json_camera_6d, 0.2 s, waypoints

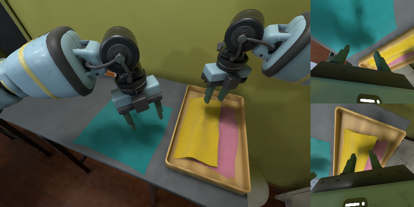R 193 -18 457, 0 66 75, 98 -14 12, 38. L -25 47 405, 20 72 67, 93 -36 11, 73. Base. Head -3 49. Camera 412, 0 -66 -75
{"right": {"position": [0.193, -0.018, 0.457], "rotation": [-0.179, -0.737, 0.652, 0.984, -0.136, 0.117], "gripper": 0.038}, "left": {"position": [-0.025, 0.047, 0.405], "rotation": [-0.317, -0.596, 0.737, 0.928, -0.357, 0.111], "gripper": 0.073}, "base": [0.000, 0.000, 0.000], "head": [-0.049, 0.851]}

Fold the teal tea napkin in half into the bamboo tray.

{"right": {"position": [0.151, -0.022, 0.463], "rotation": [-0.024, -0.748, 0.663, 1.000, -0.019, 0.014], "gripper": 0.038}, "left": {"position": [-0.056, 0.059, 0.398], "rotation": [-0.109, -0.677, 0.728, 0.986, -0.168, -0.009], "gripper": 0.067}, "base": [0.000, 0.000, 0.000], "head": [-0.046, 0.850]}
